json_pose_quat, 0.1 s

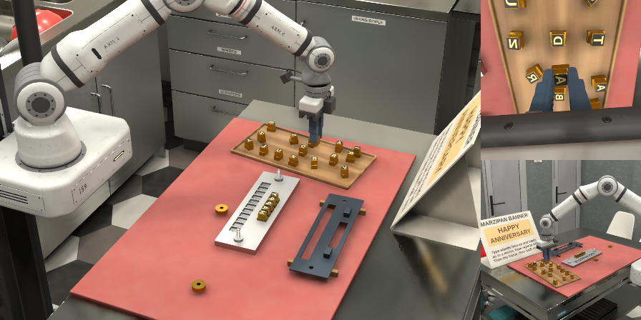R 584 387 954, 1 0 -100, 7 100 0, 15. Base. Camera 1153 -1273 1982, -36 77 -53, 91 41 -2
{"arm": {"position": [0.584, 0.387, 0.954], "rotation": [0.005, 0.034, 0.999, 0.000], "gripper": 0.015}, "base": [0.000, 0.000, 0.000]}

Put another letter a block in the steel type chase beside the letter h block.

{"arm": {"position": [0.578, 0.339, 0.963], "rotation": [0.005, 0.126, 0.992, -0.001], "gripper": 0.010}}
